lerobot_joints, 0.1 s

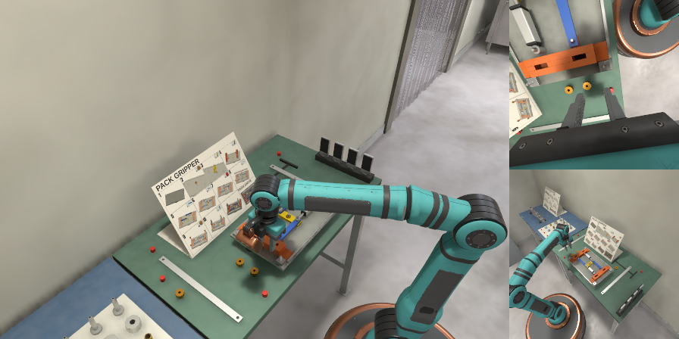R joints -27 -13 107 -1 86 -63, 478 210 161, 1 -1 -100, -100 0 -1, 36. Base. Camera -21 850 1130, 50 -59 -63, -77 -63 -2
{"j1.pos": -27.1, "j2.pos": -12.5, "j3.pos": 106.6, "j4.pos": -0.7, "j5.pos": 85.8, "j6.pos": -62.8, "grip.pos": 32, "forward.pos": 0.0, "left.pos": 0.0, "turn_left.pos": 0.0}

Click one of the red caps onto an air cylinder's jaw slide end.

{"j1.pos": -34.3, "j2.pos": -12.6, "j3.pos": 110.2, "j4.pos": -0.1, "j5.pos": 82.6, "j6.pos": -55.4, "grip.pos": 32, "forward.pos": -0.2, "left.pos": 0.2, "turn_left.pos": 0.0}
